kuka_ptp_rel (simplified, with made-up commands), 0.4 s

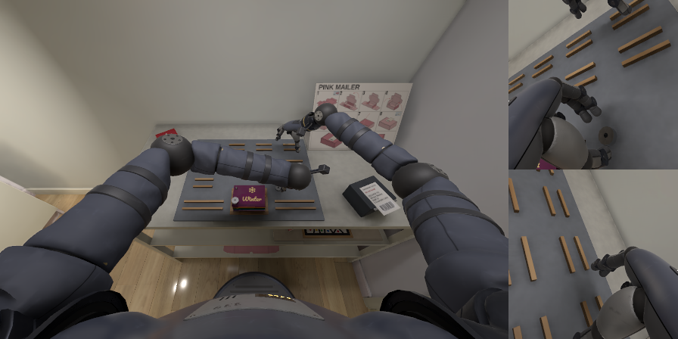R joints 64 30 -65 65 77 -54 -19, 681 -151 89, 1 2 -100, 71 71 2, 95, tips 16 -9 124, 24 102 126, 7 102 126, -10 40 66, -21 39 59. L joints 77 -4 -105 87 43 -89 114, 493 -102 53, 0 0 -100, -96 -26 0, 39, tips 15 -20 124, 24 -74 125, 6 -74 125, -10 -40 66, -21 -39 59. Torso joints 712. Base. Head 0 52. Camera 125 -1 616, 61 0 -79, 0 -100 0

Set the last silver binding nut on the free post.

R: GRIP(95.1)
L: PTP_REL {A1 -5.33, A2 0.59, A3 3.01, A4 -1.37, A5 -5.53, A6 -1.37, A7 -2.70}
L: GRIP(39.4)
